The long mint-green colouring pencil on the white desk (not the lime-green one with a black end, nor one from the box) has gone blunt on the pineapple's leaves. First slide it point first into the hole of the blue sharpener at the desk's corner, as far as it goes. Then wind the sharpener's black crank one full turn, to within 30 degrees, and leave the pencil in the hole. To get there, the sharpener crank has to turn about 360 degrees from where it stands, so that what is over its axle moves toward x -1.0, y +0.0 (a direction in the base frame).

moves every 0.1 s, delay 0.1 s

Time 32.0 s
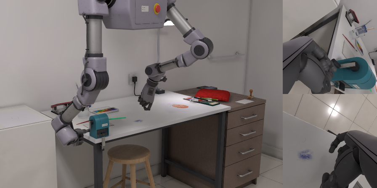C513 R502634773448559562507576435031t515515610i524579611m505543574r489541566l473538559e574548709 L433654702567508574568454443000t521456580i520453625m505456574r489460567l473462559e453572628

L504503511
L498504510
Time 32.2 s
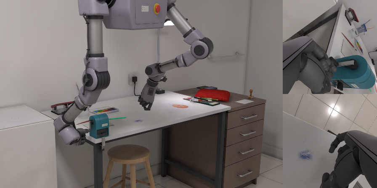C513 R502634773448559562507576435031t515515610i524579611m505543574r489541566l473538559e574548709 L434655705567508574568454443000t521456580i520453625m505456574r489460567l473462559e453572630

L493505510
L490503512
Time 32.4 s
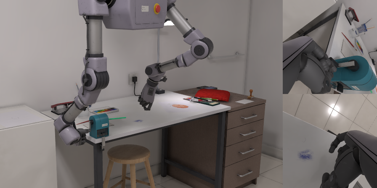C513 R502634773448559562507576435031t515515610i524579611m505543574r489541566l473538559e574548709 L433656707567508574568454443000t521456580i520453624m505456574r489460567l473462559e451573633

L489501513
L490499514
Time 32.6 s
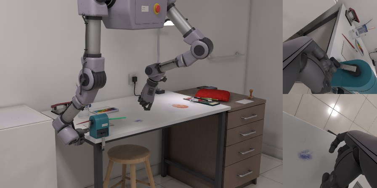C513 R502634773448559562507576435031t515515610i524579611m505543574r489541566l473538559e574548709 L431656709567508574568454443000t521456580i520453624m505456574r489460567l473462559e448573635

L490496513
L490493512
